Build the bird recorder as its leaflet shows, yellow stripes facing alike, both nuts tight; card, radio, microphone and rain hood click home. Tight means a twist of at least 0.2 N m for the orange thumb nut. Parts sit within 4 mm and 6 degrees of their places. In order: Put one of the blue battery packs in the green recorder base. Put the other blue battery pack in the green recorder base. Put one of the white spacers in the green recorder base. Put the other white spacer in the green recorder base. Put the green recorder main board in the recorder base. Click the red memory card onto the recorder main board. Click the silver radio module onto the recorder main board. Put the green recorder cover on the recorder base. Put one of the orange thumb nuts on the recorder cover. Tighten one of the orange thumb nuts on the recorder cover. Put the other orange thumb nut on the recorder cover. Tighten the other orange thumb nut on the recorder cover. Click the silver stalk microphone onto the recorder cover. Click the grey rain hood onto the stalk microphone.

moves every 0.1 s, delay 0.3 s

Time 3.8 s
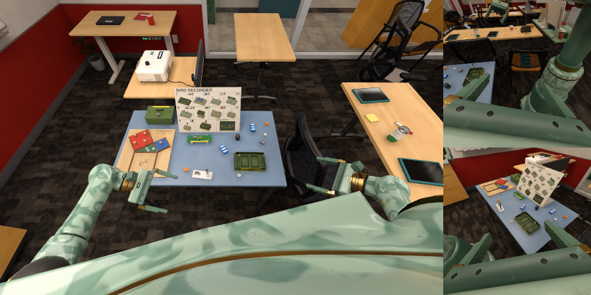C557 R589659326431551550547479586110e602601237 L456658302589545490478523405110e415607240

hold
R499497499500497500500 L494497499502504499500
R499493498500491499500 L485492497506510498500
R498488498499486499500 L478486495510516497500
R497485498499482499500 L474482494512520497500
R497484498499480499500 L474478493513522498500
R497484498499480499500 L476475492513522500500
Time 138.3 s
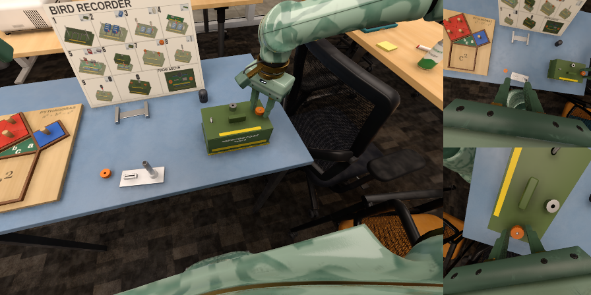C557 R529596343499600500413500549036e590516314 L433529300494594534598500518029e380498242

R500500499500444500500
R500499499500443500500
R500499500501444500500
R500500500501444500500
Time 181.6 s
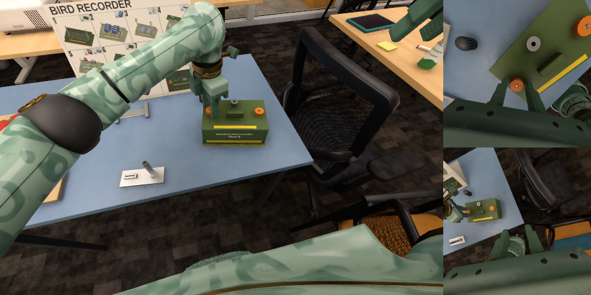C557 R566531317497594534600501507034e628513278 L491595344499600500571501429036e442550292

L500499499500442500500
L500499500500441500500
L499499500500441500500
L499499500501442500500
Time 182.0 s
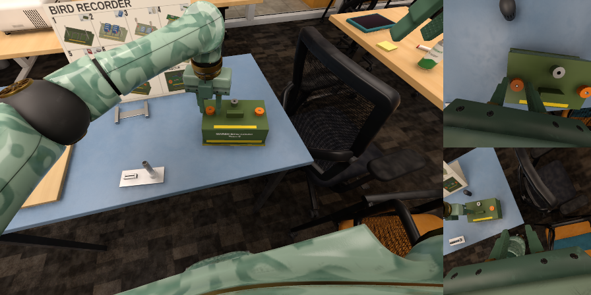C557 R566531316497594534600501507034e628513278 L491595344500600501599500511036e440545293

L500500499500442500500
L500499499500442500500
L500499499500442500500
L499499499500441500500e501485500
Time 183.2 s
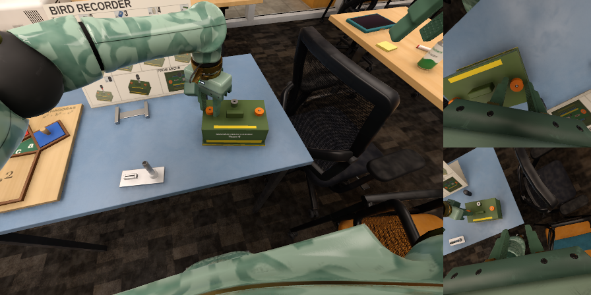C557 R566531317497594534600501507034e628513278 L491596344499600501406498534036e441529293

L500499499500466500500
hold
hold
hold
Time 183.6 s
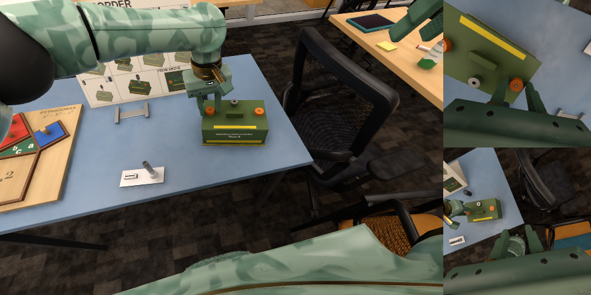C557 R566531317497594534600501507034e628513278 L491596344499600500411499455036e443525293

L500500500500525500477e498503500
L500500500500550500500
L499499499500558500500
L500499499499559500500
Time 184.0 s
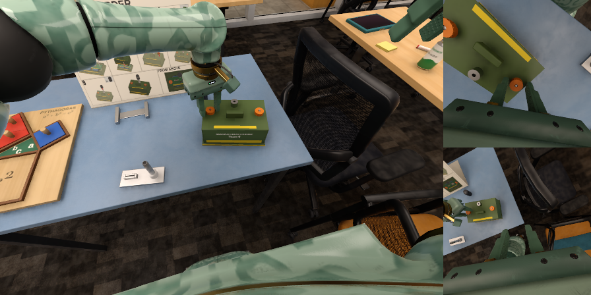C557 R566531317497594534600501507034e628513278 L491596344499600500410499456036e443525293

L500499499499559500500
L500499499499558500500e499511501
L500499499499559500500
L500499499499559499500
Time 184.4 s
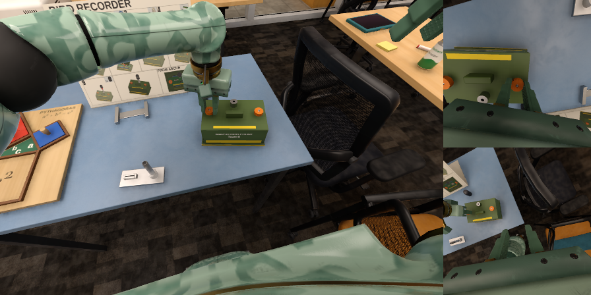C557 R566531317497594534600501507034e628513278 L491596344499600500408499540023e440531293

L500499499499560499500
L501499499499558500500
L501499499499558500500
L501499499499559500500e502509500
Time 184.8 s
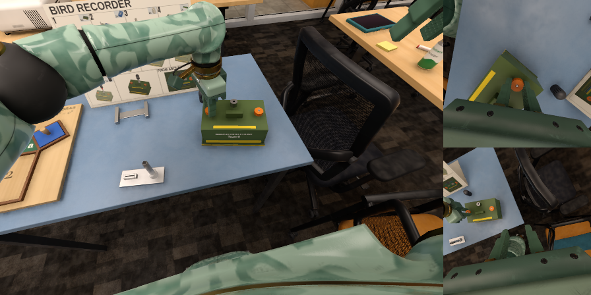C557 R566531317497594534600501507034e628513278 L491596344499600500486499599023e439537293

L500499499499559500500
L500499499499558500500
L500499499499559500500
L500499498499560501500
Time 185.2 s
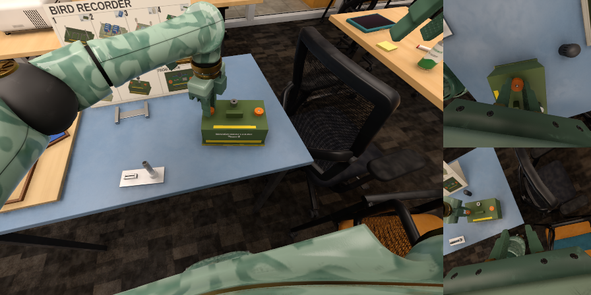C557 R566531316497594534600501507034e628513278 L491595344499600501560500580023e439542293

L500499499499559500500
L500499499499559500500
L500499499500559500500
L501499499500558500500
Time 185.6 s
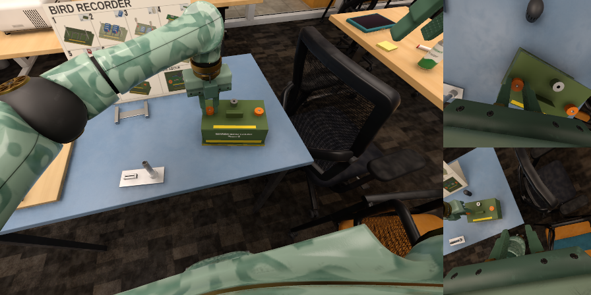C557 R566531316497594534600501507034e628513278 L491596343499600500600501504023e441547293

L501499499499558500500
L501499499499555500500e504505498
L500499499499535500500
L500499499500512500500
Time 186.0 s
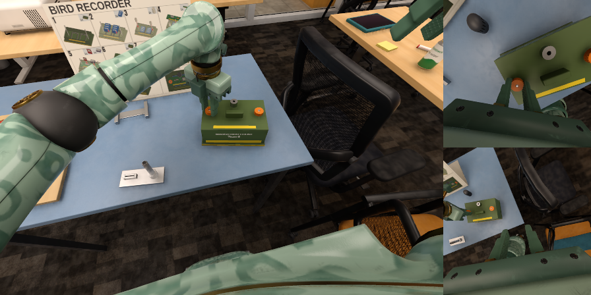C557 R566531316497594534600501507034e628513278 L491596344499600500557501418023e442552292

hold
hold
L500499499500475500513
L500499499500450500500
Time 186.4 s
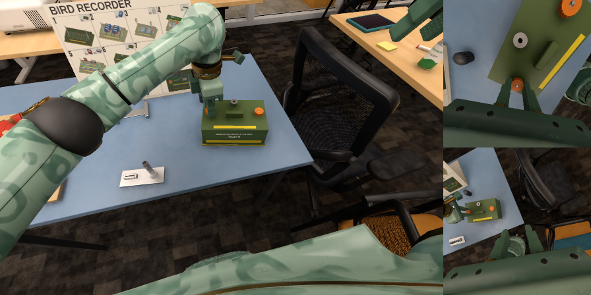C557 R566531317497594534600501507034e628513278 L491596344499600501529501404023e443553292

L500500500500443500500
L500500500501442500500
L500499500501442500500
L500499499501441499500
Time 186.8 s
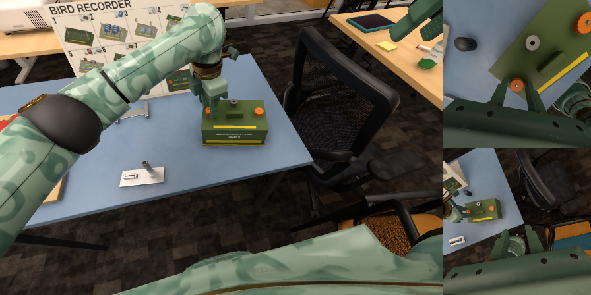C557 R566531317497594534600501507034e628513278 L491596344499600500570501428036e442550292

L500500499501441500500
L499499500501442500500
L500499500501441500500
L500499499500442500500e498486501
